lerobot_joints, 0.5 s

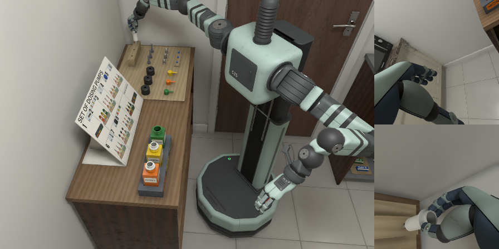R joints 77 99 97 42 53 9 -70, 203 -840 152, -1 0 -100, 22 -98 0, 19, tips 13 24 104, 20 55 105, 5 56 105, -8 34 52. L joints 129 113 75 132 80 7 -74, 341 417 193, 1 0 -100, -100 6 -1, 81, tips 13 10 103, 18 -89 104, 3 -89 105, -11 -90 102. Torso joints 776. Base. Camera 831 685 1067, -38 -57 -73, -84 55 0
{"right_j1.pos": 76.6, "right_j2.pos": 98.7, "right_j3.pos": 97.2, "right_j4.pos": 42.4, "right_j5.pos": 53.1, "right_j6.pos": 8.6, "right_j7.pos": -69.6, "right_grip.pos": 24, "right_thumb_x.pos": 13.0, "right_thumb_y.pos": 23.9, "right_thumb_z.pos": 104.0, "right_index_x.pos": 19.8, "right_index_y.pos": 55.3, "right_index_z.pos": 105.0, "right_middle_x.pos": 5.5, "right_middle_y.pos": 55.6, "right_middle_z.pos": 104.9, "right_ring_x.pos": -8.4, "right_ring_y.pos": 34.1, "right_ring_z.pos": 51.5, "left_j1.pos": 129.5, "left_j2.pos": 112.6, "left_j3.pos": 75.5, "left_j4.pos": 132.1, "left_j5.pos": 80.4, "left_j6.pos": 7.2, "left_j7.pos": -73.9, "left_grip.pos": 100, "left_thumb_x.pos": 12.6, "left_thumb_y.pos": 10.3, "left_thumb_z.pos": 103.3, "left_index_x.pos": 17.7, "left_index_y.pos": -89.0, "left_index_z.pos": 104.3, "left_middle_x.pos": 3.3, "left_middle_y.pos": -89.5, "left_middle_z.pos": 105.3, "left_ring_x.pos": -10.6, "left_ring_y.pos": -90.1, "left_ring_z.pos": 102.1, "t1.pos": 775.8, "forward.pos": 0.0, "left.pos": 0.0, "turn_left.pos": 0.0}

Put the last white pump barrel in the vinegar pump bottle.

{"right_j1.pos": 77.5, "right_j2.pos": 98.6, "right_j3.pos": 107.7, "right_j4.pos": 40.2, "right_j5.pos": 59.2, "right_j6.pos": 14.6, "right_j7.pos": -76.4, "right_grip.pos": 6, "right_thumb_x.pos": 12.8, "right_thumb_y.pos": 27.3, "right_thumb_z.pos": 103.3, "right_index_x.pos": 19.6, "right_index_y.pos": 53.2, "right_index_z.pos": 105.1, "right_middle_x.pos": 5.6, "right_middle_y.pos": 52.6, "right_middle_z.pos": 104.5, "right_ring_x.pos": -8.4, "right_ring_y.pos": 34.9, "right_ring_z.pos": 48.3, "left_j1.pos": 129.5, "left_j2.pos": 112.6, "left_j3.pos": 75.5, "left_j4.pos": 132.1, "left_j5.pos": 80.4, "left_j6.pos": 7.2, "left_j7.pos": -73.9, "left_grip.pos": 100, "left_thumb_x.pos": 12.6, "left_thumb_y.pos": 10.3, "left_thumb_z.pos": 103.3, "left_index_x.pos": 17.8, "left_index_y.pos": -89.0, "left_index_z.pos": 104.3, "left_middle_x.pos": 3.3, "left_middle_y.pos": -89.5, "left_middle_z.pos": 105.3, "left_ring_x.pos": -10.6, "left_ring_y.pos": -90.1, "left_ring_z.pos": 102.1, "t1.pos": 775.8, "forward.pos": 0.1, "left.pos": 0.0, "turn_left.pos": 0.0}
